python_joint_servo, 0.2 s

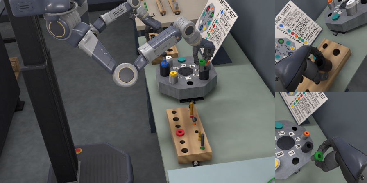R joints 23 52 -45 72 41 -73 -8, 627 -126 993, -1 0 -100, 86 51 -1, 26, tips 17 25 124, 24 67 125, 7 66 125, -10 43 56, -22 41 51. L joints 61 19 -34 88 39 -80 -49, 468 347 877, -1 0 -100, -91 42 0, 55, tips 15 -12 125, 24 -82 126, 6 -82 125, -10 -40 66, -21 -39 60. Torso joints 663. Base. Camera 302 -1462 1820, 2 81 -58, 99 -8 -9
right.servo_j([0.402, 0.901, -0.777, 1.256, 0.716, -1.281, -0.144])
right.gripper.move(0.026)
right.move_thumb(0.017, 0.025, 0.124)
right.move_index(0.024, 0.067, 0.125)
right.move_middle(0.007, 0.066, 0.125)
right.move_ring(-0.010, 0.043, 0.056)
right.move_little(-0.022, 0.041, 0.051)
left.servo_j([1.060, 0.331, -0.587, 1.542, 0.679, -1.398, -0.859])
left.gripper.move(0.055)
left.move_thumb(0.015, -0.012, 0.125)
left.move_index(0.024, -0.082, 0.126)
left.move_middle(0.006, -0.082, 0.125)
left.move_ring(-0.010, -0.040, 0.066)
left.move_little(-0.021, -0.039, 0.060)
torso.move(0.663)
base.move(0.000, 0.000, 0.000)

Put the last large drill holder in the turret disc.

right.servo_j([0.274, 0.944, -0.775, 1.153, 0.682, -1.220, -0.077])
right.gripper.move(0.010)
right.move_thumb(0.019, 0.062, 0.109)
right.move_index(0.021, 0.046, 0.118)
right.move_middle(0.006, 0.047, 0.116)
right.move_ring(-0.011, 0.042, 0.056)
right.move_little(-0.021, 0.041, 0.051)
left.servo_j([1.061, 0.325, -0.587, 1.539, 0.676, -1.391, -0.865])
left.move_index(0.024, -0.082, 0.125)
left.move_middle(0.006, -0.082, 0.126)
